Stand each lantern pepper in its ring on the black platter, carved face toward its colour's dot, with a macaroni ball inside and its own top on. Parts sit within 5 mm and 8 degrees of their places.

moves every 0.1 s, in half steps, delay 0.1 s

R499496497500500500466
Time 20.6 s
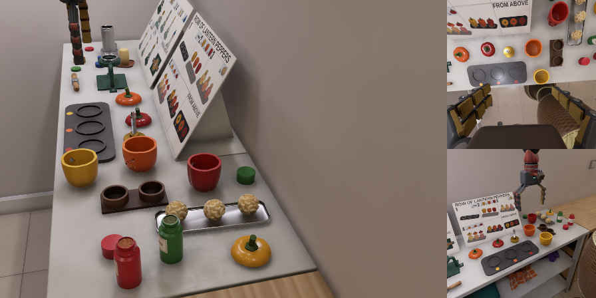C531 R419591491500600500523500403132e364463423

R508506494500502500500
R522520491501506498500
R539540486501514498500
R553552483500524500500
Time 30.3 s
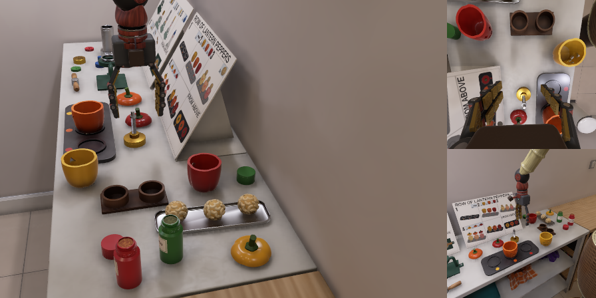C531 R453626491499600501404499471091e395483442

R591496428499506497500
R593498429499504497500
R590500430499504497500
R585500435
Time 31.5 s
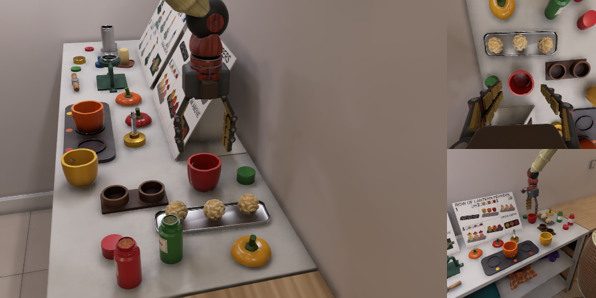C531 R489630464499600500403499477091e416493431

R499496497
hold
hold
R499520497
R501544498
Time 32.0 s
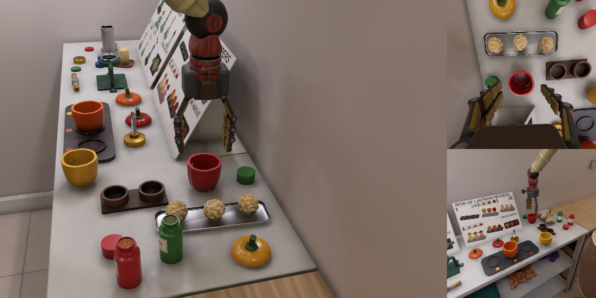C531 R490630464500600500403500477091e416493431

R499558497
R499552497500500500492
R497538497
R497524497
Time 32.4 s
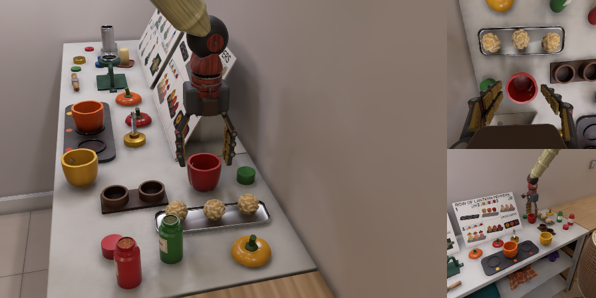C531 R490642464499600499403499477091e421500433

R499508497
hold
hold
R499498497501500498482
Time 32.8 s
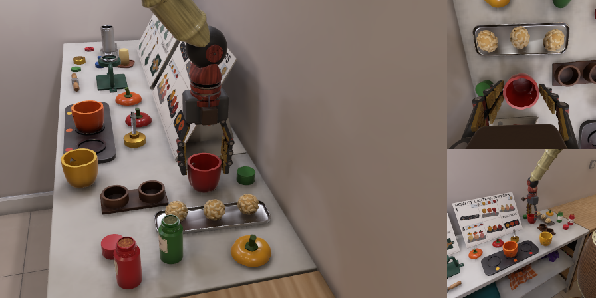C531 R490645464500600500403500477083e421501433

hold
hold
hold
hold
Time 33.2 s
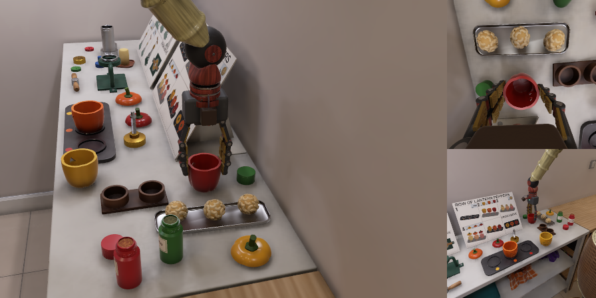C531 R490645464500600500403500477073e421501433

hold
hold
hold
R496474499
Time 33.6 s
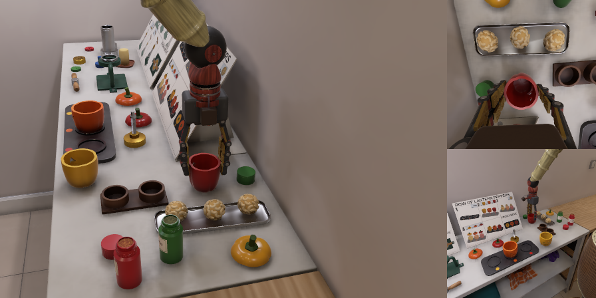C531 R490645464500600500403500477070e421501433

R492452499
R481436500502498501500
R463440502501494503500
R445448506500492500500
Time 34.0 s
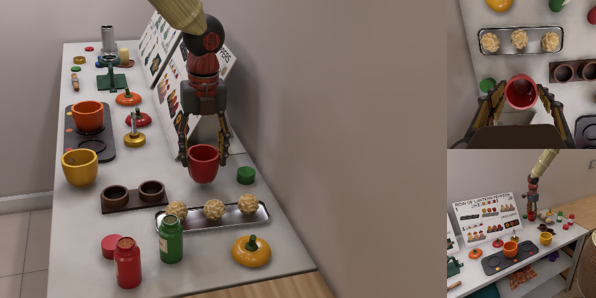C531 R487636464500600500403500476070e415493431

R423460509500490500500
R405474511499486502500
R395484514499484502500
R391492519499482502500
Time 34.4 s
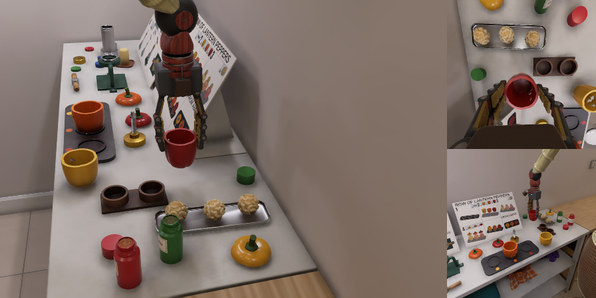C531 R470629467501600500405501467070e403484431

R392494523499480502500
R395496533499476502500
R399496541501474503500
R402498550501474503500
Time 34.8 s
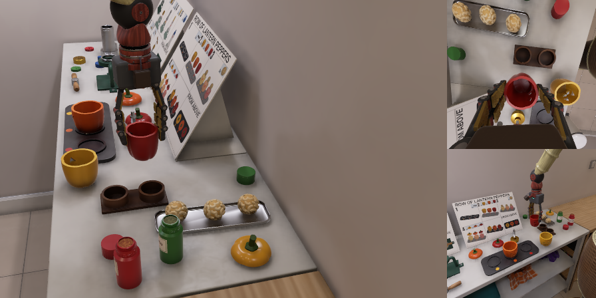C531 R446629474501600500413501451070e391479434

R407496558501476503500
R413498567501478503500
R417500568501480503500
R424508564502482501500
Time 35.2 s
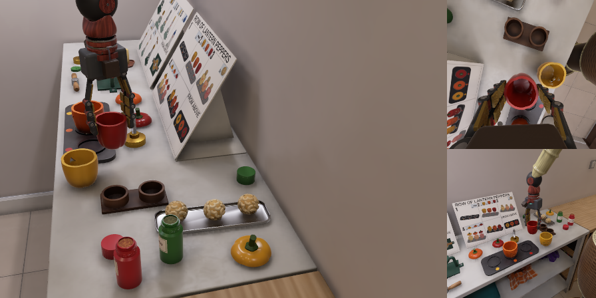C531 R428629488500600499422500438070e382478439

R435514558502486501500
R449522543501488503500
R463526532501492503500
R477526517502494501500
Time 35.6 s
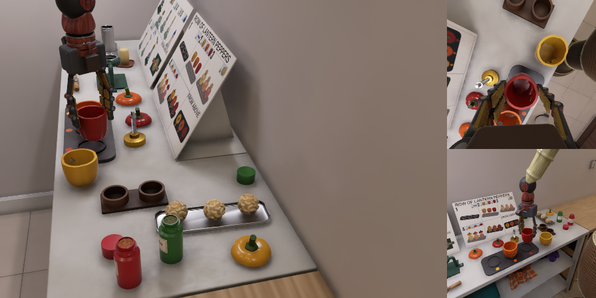C531 R417634498500600499428499431070e379481447

R488522509
R496512501
R499504497
hold
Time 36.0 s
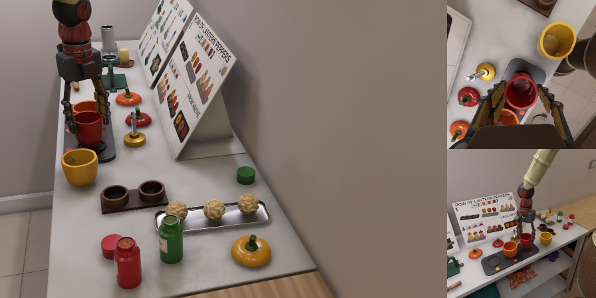C531 R415637499500600500429500430070e380482449

R498498499
hold
hold
R499506497
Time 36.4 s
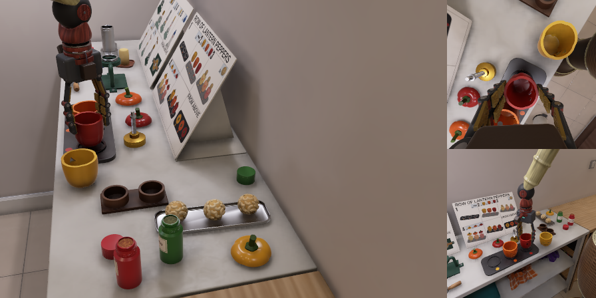C531 R415638499500600500429500430070e380483449

R499516497
R499518497
R498510499500500500515
R499504497
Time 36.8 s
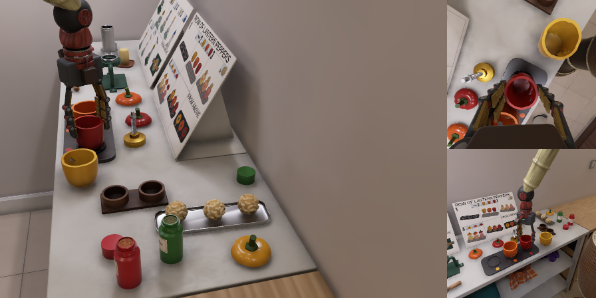C531 R415641499500600500429500430070e382485451

hold
hold
hold
hold
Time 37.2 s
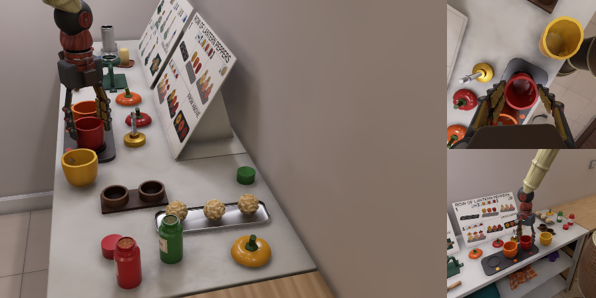C531 R415642499500600500429500430082e382485451

hold
hold
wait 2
R499476497
R497456497500500500509
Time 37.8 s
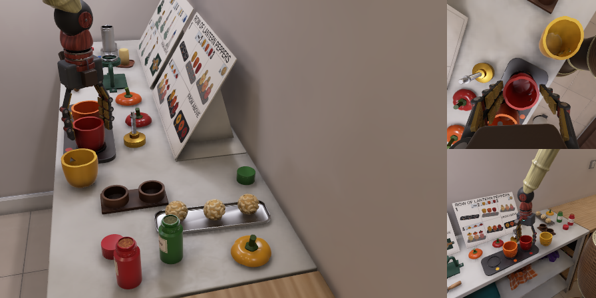C531 R415642499500600500429500430085e381484451

R498448493
R500454483500502500500
R502464465500504500500
R505470444500506500500
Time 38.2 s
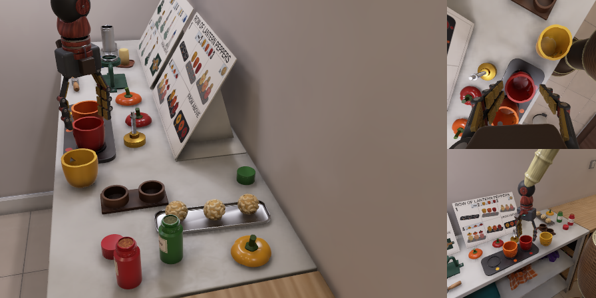C531 R415632497500600500428500431086e378479444

R507476420500508500500
R508478405500510500500
R506486405500512500500
R505492415498512499500
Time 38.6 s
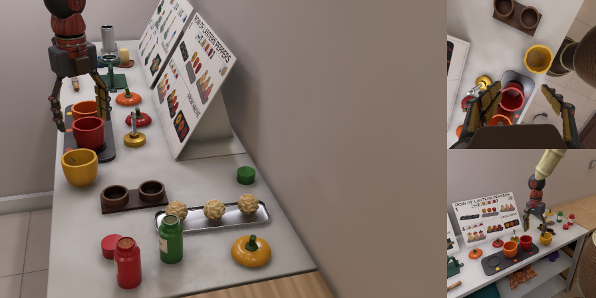C531 R417628481500600501424501435094e376473432

R504498429497510501500
R505504444497508501500
R503510461498506499500
R500512475
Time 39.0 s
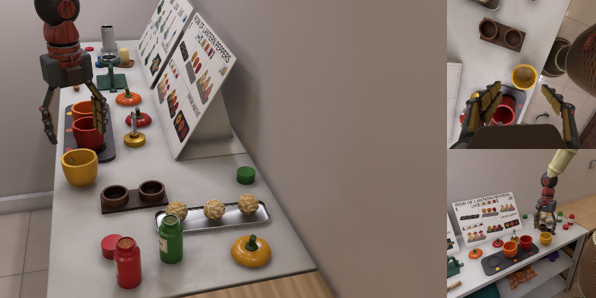C531 R418629467499600501419500441094e376472427

R498508487
R498504493
hold
hold
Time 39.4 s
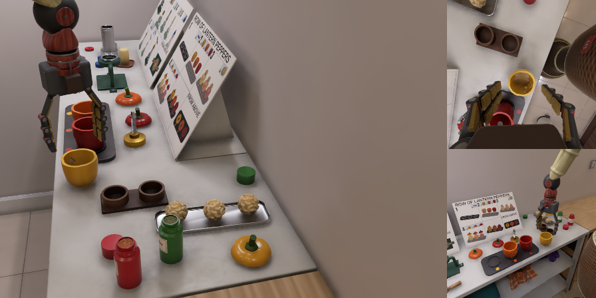C531 R418631465500600500419500441094e377473427

hold
R499522497
R497546497
R497558497
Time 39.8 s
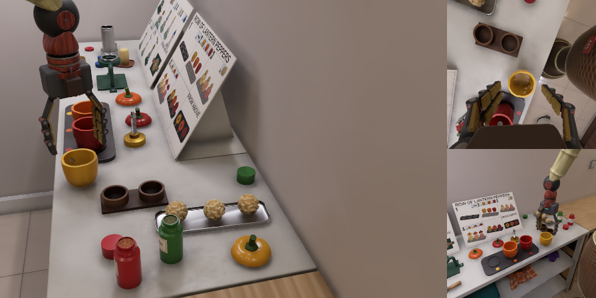C531 R418637465500600500419500441094e380475430

R500550500500500500491
R499538497
R497524497
R497510497
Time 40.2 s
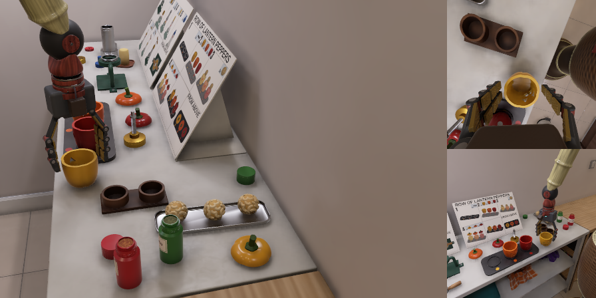C531 R418645465499600499419499441094e385481435

hold
R499498497
R501498498501500498483
hold
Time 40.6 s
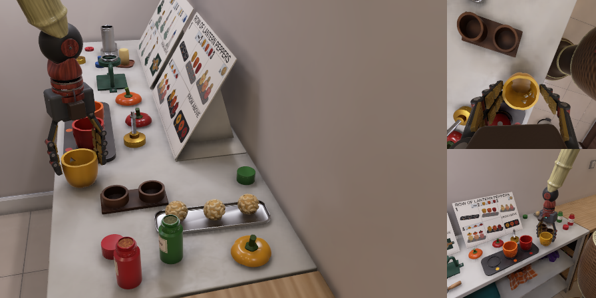C531 R418645465500600500419500441079e385481435

hold
hold
hold
hold
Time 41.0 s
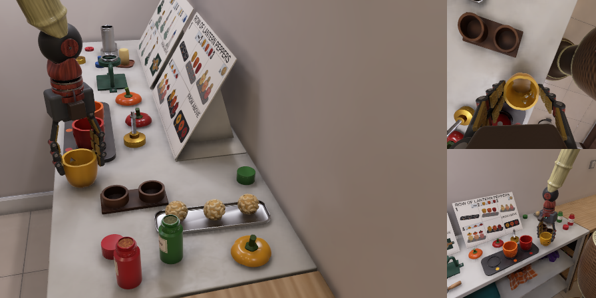C531 R418645465500600500419500441073e385481435

hold
hold
R498472499
R497446501502500501500
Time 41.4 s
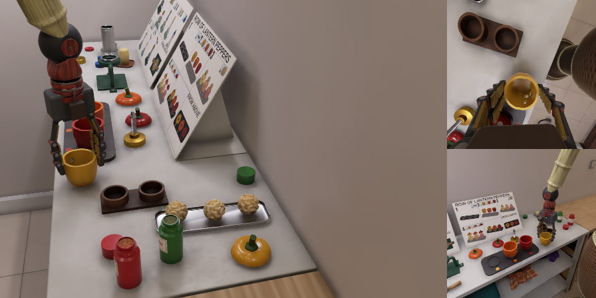C531 R418644465500600500419500441073e384480434

R494420511502498501500
R490412522499496502500
R490412545500492500500
R488424564499490502500
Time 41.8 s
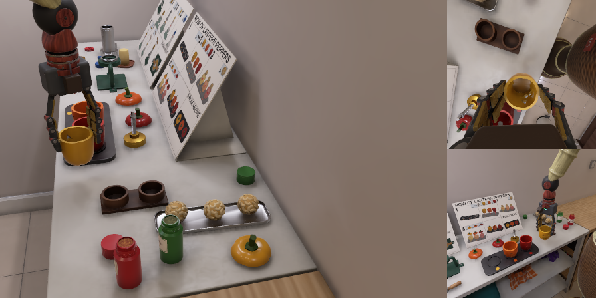C531 R417625472501600501421501438073e374472428

R483440583499488502500
R480452597499486502500
R477466606502482501500
R476476610502480501500
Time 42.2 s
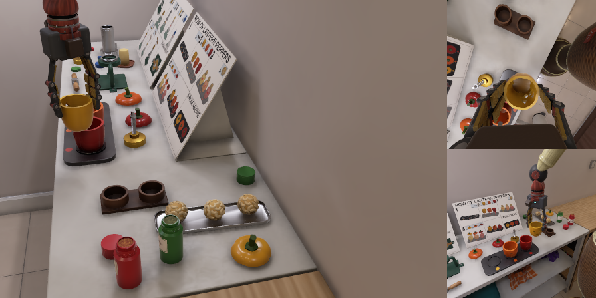C531 R413617490500600499428500431073e371471433

R474484610502478501500
R473488611502474501500
R475490612502472501500
R475492612502472501500
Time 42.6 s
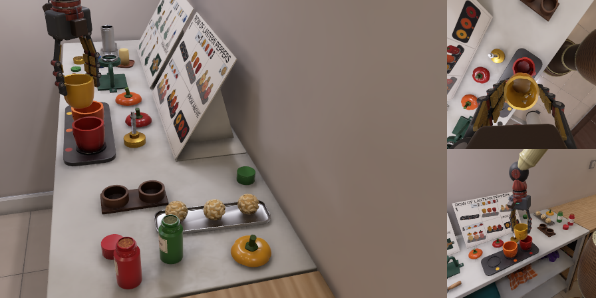C531 R409615513500600499441499419073e371475445

R476500610504476501500
R476508608504478501500
R477522600502478501500
R480536593503480499500
